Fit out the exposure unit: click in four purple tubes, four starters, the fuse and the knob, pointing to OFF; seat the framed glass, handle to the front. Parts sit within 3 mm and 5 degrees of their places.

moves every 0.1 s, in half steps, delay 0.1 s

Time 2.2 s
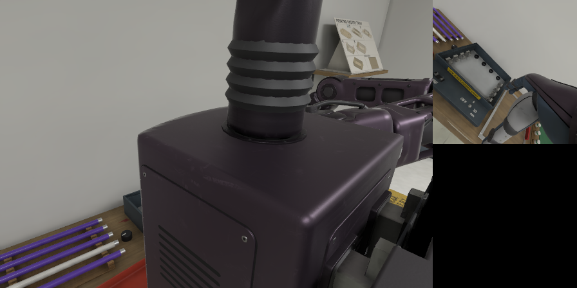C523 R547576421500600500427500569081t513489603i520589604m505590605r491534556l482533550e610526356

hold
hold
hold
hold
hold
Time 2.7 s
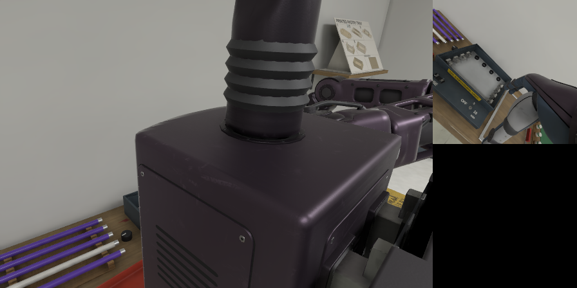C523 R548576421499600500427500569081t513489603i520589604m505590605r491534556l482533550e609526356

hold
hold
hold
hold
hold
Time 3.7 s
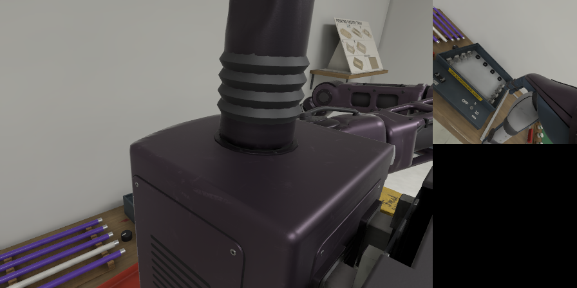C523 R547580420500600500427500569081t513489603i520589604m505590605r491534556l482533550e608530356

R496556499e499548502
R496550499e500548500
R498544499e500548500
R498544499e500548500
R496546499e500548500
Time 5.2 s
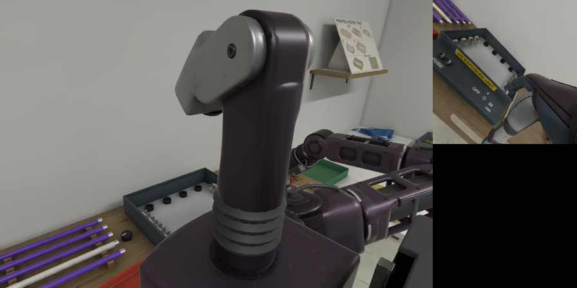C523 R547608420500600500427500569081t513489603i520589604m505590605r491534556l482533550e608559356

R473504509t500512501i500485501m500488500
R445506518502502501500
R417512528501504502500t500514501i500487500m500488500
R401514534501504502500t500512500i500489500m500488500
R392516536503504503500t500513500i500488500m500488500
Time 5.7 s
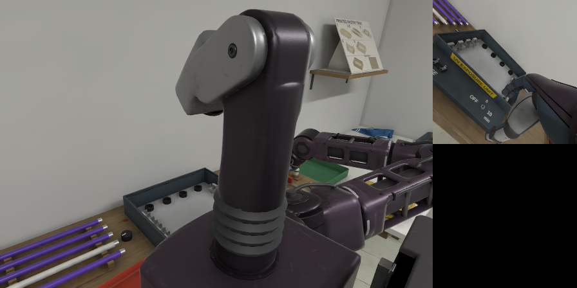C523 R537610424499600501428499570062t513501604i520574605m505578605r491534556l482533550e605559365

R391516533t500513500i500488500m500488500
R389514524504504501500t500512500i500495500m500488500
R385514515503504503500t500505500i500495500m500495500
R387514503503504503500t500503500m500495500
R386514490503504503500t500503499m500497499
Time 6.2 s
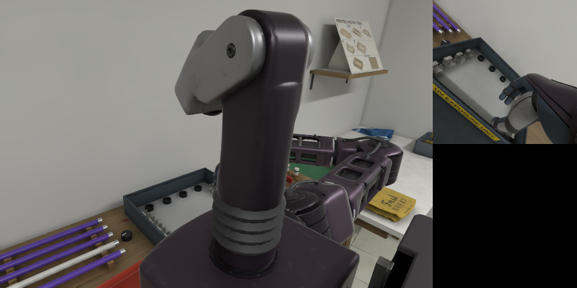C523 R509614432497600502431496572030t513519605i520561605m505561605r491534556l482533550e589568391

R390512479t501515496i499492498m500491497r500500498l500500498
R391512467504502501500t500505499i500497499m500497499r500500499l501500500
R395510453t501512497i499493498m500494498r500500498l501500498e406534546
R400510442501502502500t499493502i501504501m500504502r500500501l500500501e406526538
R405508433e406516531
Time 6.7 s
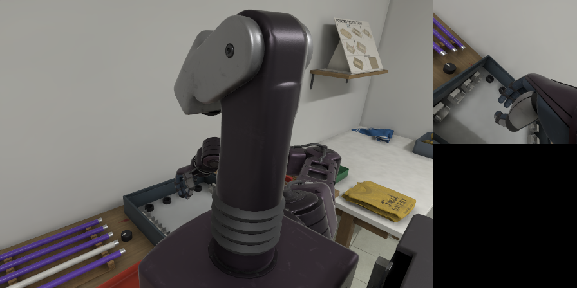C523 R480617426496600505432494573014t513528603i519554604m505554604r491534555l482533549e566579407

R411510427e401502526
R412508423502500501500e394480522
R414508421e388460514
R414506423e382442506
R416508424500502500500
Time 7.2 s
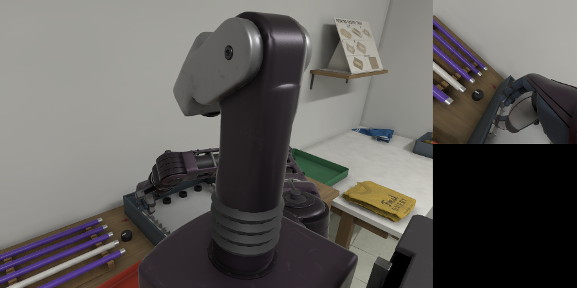C523 R456620407495600506433493574024t512521604i520558605m505558605r491534556l482533550e538577413

R416508422e378446482
R414506421e374440466
R414508421e382442456
R416510422501500502500e384450442
R425518429e396456435
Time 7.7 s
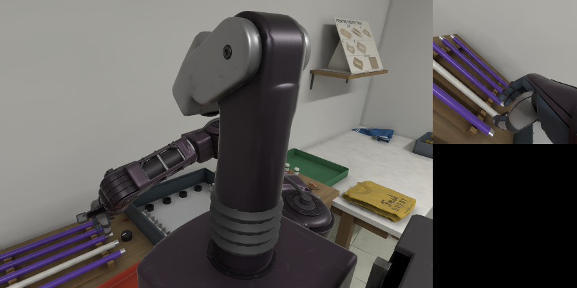C523 R431622386495600506434493575025t512521604i520558605m505558605r491534556l482533550e499560403

R435532438e409466432
R451550453e425494441
R466562467e445526459
R482560482e468540480
R494546492
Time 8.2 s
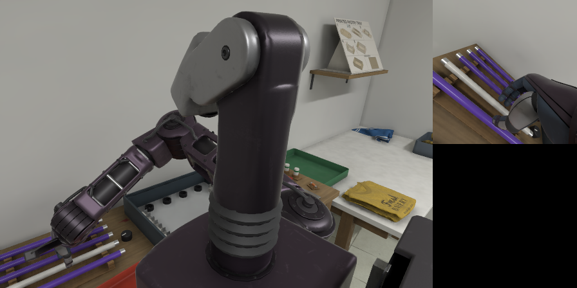C523 R418632374495600506434492575025t512521604i520558605m505558605r491534556l482533550e483558392

R499524496
R501508498
R501500498
R501500498500502500500
hold
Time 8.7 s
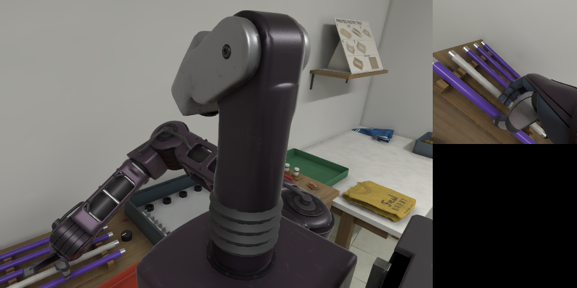C523 R417639373494600506434492575025t512521604i520558605m505558605r491534556l482533550e481563391

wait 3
R501498496
hold
R501498496
hold
R501498498
hold
R501504498
R502516499
R502524501
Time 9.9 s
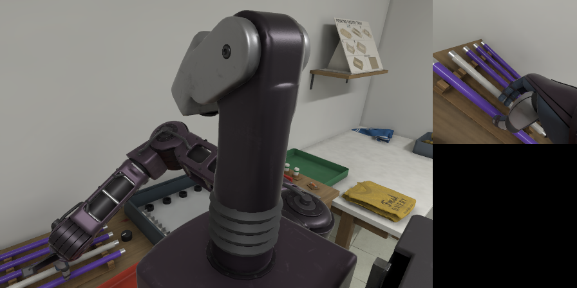C523 R417639373495600506435492575025t512521604i520558605m505558605r491534556l482533550e481563391

R502522501
R501514498
R501506498
hold
hold
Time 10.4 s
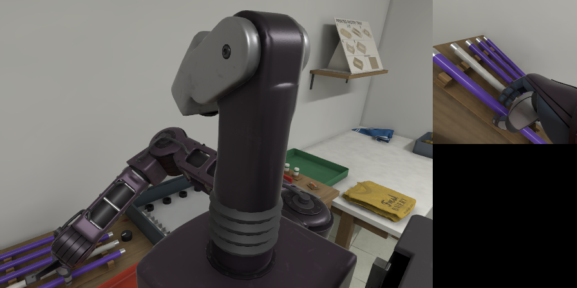C523 R418644373495600506434492575025t512521604i520558605m505558605r491534556l482533550e480567391

Rt500506500i500495500m500495500
hold
Ri500495500m500494500
Rt500505500i500495500m500494500
Rt501502499i500499500m500499499
Rt502512496i499496498m500495497r500500498l501500499
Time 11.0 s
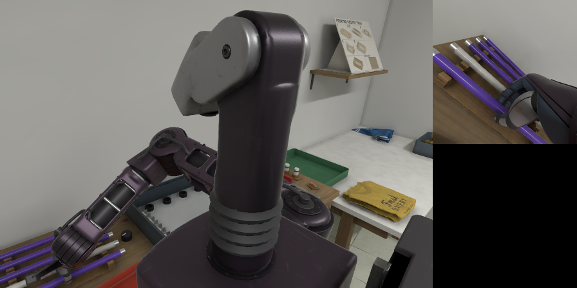C523 R418644374495600506435492575013t512526605i520552605m505552606r491534556l482533550e480567391

Rt503521491i498491496m499491495l501500498
Rt503525489i498489496m499488495r500500497
R501488498i498489496m499489495l501500498
R501466498m500488494r500500498l500500498e502472499
R506440502i498488496r500500498e515452506
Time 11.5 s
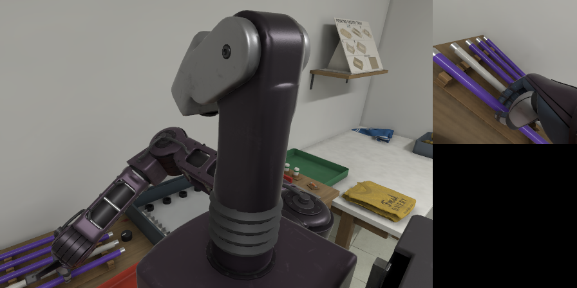C523 R418642374495600506435492575010t512529604i520552605m504552605r492534553l483533548e481564391

R515418506r500500498l500500498e526440512
R533414522r500500498e547438526
R557426541e570440539
R576450555499498498500t502523490r500500498l500501498
R586476562497498497500
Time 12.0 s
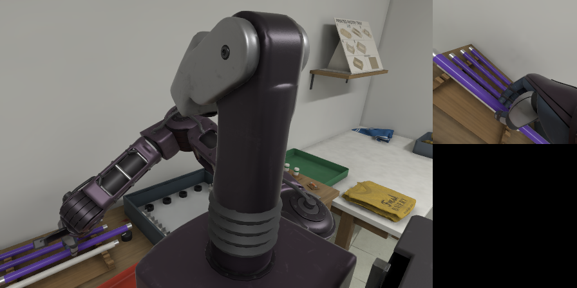C523 R424625379494600506435491575010t513529604i519552605m505551605r492534550l482533546e490552396

R590492565497500497500
R591500566r500501498l500501499e605494540
R590500565499500498500e611498534
R591500566e619506528
R591500566499500498500e628528524
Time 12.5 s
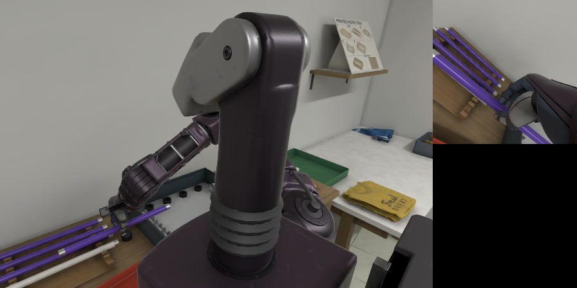C523 R450622398496600504434495575010t512529604i519551605m505551605r492534548l482535543e524550409

R591498566499500498500e635544516
R591500566497500495500r500501500l500500499e638550504
R591498566e632554490
R591498568499500498500
R591500568499500498500
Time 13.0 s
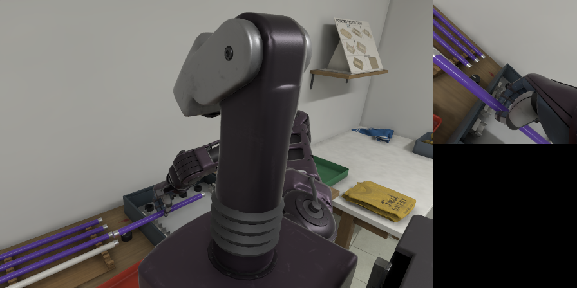C523 R472622414498600502433497575010t512529604i519551605m505551605r492535547l481535543e552560410

R588502565499500498500
R582506561499500498500
R571522551499500498500
R553544540
R533556524
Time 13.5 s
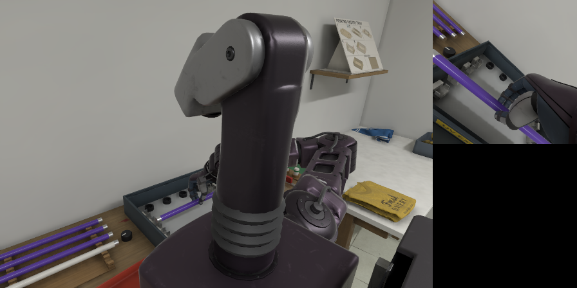C523 R494624430499600500433500575010t512529604i519551605m505551605r492535547l481535542e576570401

R516552511
R504534501
R499516498
R499504498
hold
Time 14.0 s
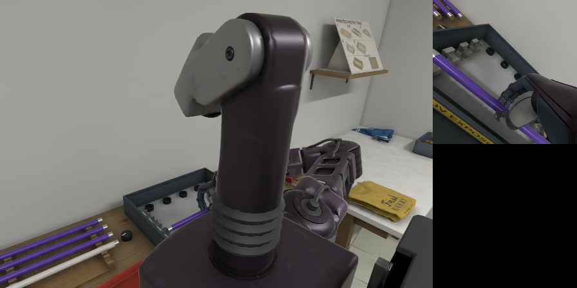C523 R499634434500600500433500575010t512529604i519551605m505551605r492535547l481535542e578572400

hold
hold
hold
R496498499
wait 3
R501506498498500501500t501522491m499488495r499501499
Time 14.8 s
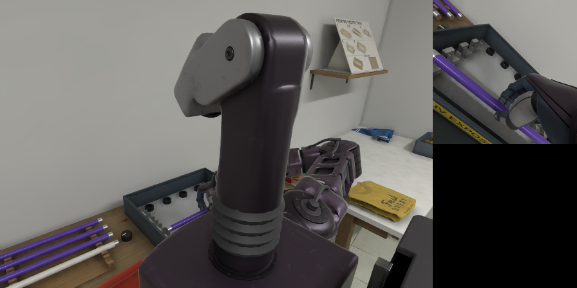C523 R499634434500600500433500575010t512529604i519551605m505551605r492535547l481535542e577572400

R503514497497500503500
R503520497
R501522498
R499522498
R498520499
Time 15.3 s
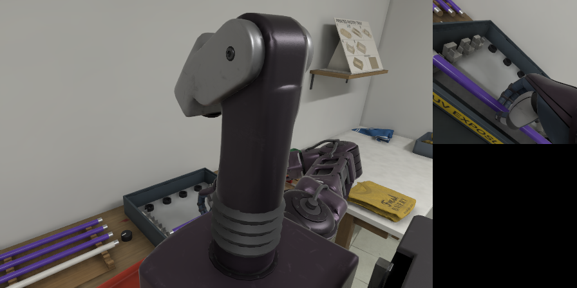C523 R499639434498600498433500575010t511528604i519551605m505551605r491536547l481535542e577573401

R499514498
R499504498500498500500
hold
hold
R498502499t502518493i499492497m500492496
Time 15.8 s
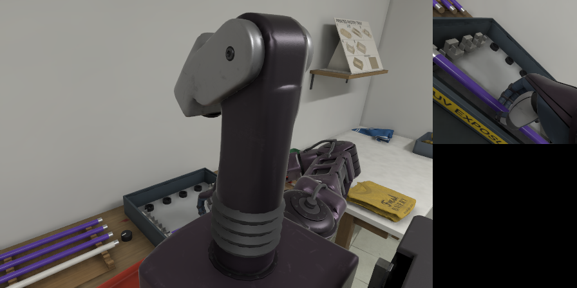C523 R499641433498600498433500574010t511528604i519551605m505551605r491536547l481535542e577573401

R498500501t500506498i500497499m500497499
R498496501t500499500i500501500m500501500
R498488501t500497500i500503500m500503500
R498480501t500497500i500503500m500504500
R498474501m500503500
R498482499t500498500i500501500r500500501l500500501
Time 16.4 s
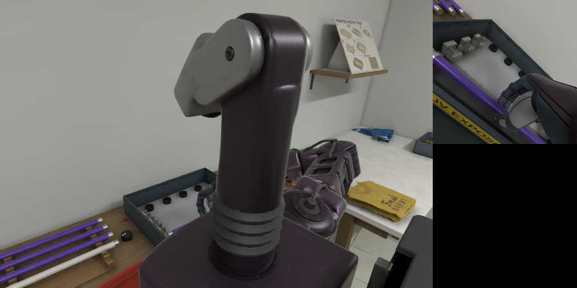C523 R499639434498600498433500574016t512525604i519554605m505554605r491536547l481535542e577573401

Rr500499503l500499503
Rt501499500i500501500r501497504l501498505
Rr500498505l501499503
Rt501504500i500496500m500495500r500499506l501499505
R501502498i500496500
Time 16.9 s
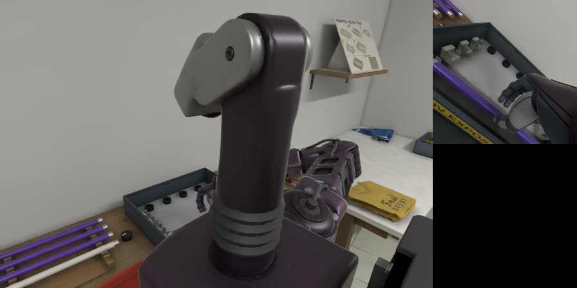C523 R499637434498600498433500574020t512523604i520555605m505555605r492534551l482533546e577572401

R501504496i500496500m500495500
R501506496t500503500i500496500m500495500
R501506496t500503500i500496500
R501510496
R499512498t500503500
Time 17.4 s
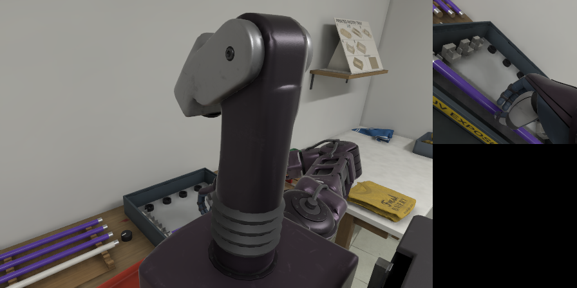C523 R499638434498600498433500574007t513529604i520549605m505548605r491534555l482533550e577573401

R499516498t500506498i500497499m500496498r500500499
R501518498l500500499
R501522498t501506498r500500498l500500498
R501526498i500499500m500496499
hold
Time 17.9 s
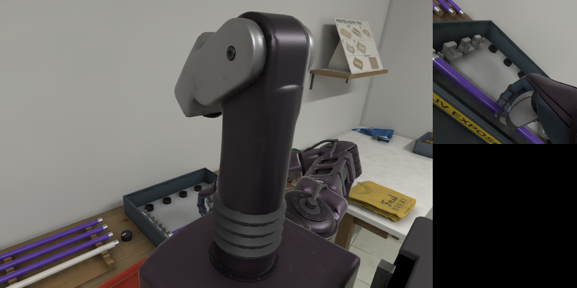C523 R499639434497600499433499574006t512529604i520547605m505548605r491534554l482533549e577573401

Rt501506499
Ri499498499
hold
Rt501504499m500497499
R502514499t500501500i500500501m500499500
R502504499t500499500i501501501m500501500
R501496498t500496500i501503500m500503500
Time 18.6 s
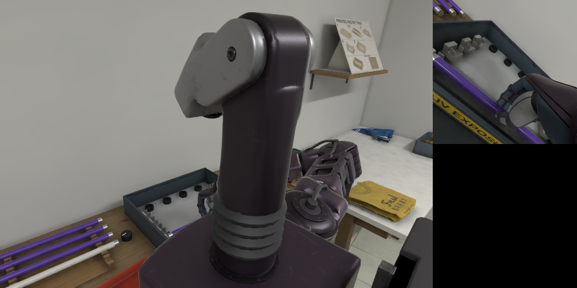C523 R499639434498600499433500574007t512529604i520548605m506548605r491534553l482533548e577573401

R501486498t500494500i500505500m500505500
R497464497t500491501i500510500m500510500r500500501l500500501
R488442492t500495501m500508500r500500502
R464432481i500505500m500505500
R438436470m500501500l501500501
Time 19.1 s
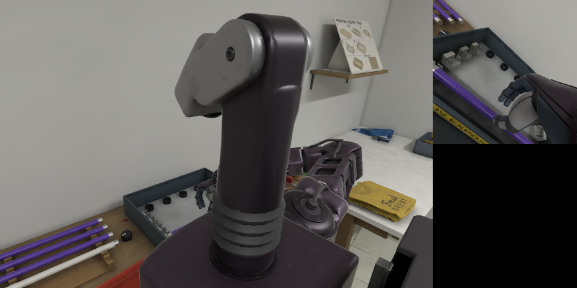C523 R497631433498600498433500574024t512521604i520557605m506558605r491534555l482533549e578572400

R416456459502502501500
R401480453504502501500
R395496451
R396500449501500502500
R396500449503500503500
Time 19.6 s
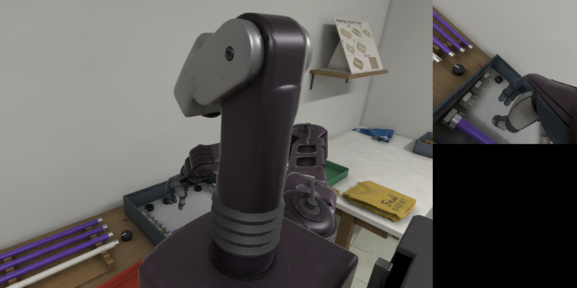C523 R471623421498600500434498575025t512521604i520558605m506558605r491534555l482533550e554565410

R398500450
R398500450504500501500
R398500448
R398500448503500503500e386492490
R398498448
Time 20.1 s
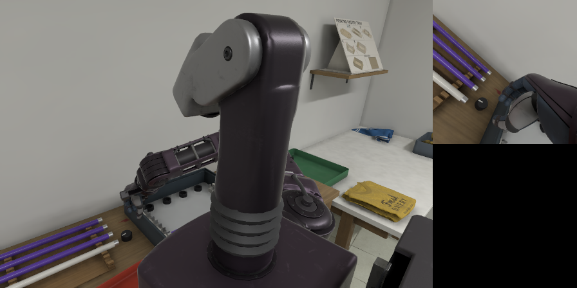C523 R445623408497600503434496575025t512521604i520558605m506558605r491534555l482533550e524564412

R398498450503500503500
R400500449e393500465
R398500448e394488455
R400500451504500501500e400492449
R407512455e411508448
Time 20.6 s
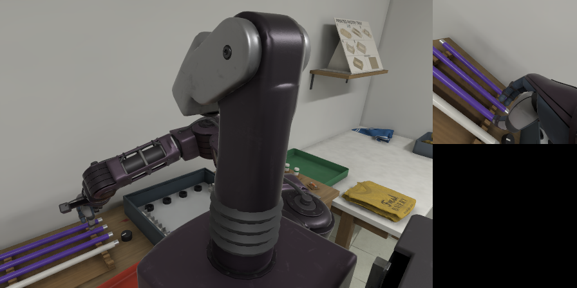C523 R420623397496600504434494575025t512521604i520558605m506558605r491534555l482533550e501562405

R420528458503500503500e424526451
R440548468e441536458
R460560478
R480558490e477552485
R493544496
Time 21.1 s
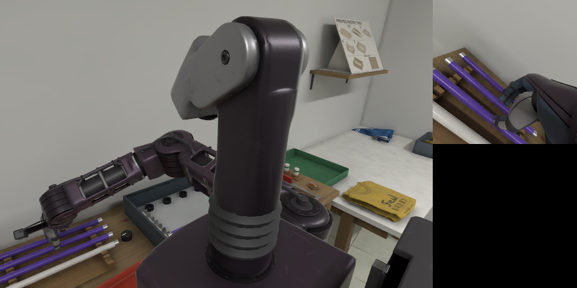C523 R403635389495600506434492575025t512521604i520558605m506558605r491534555l482533550e482572392

R501526498
hold
hold
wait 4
R503500497
hold
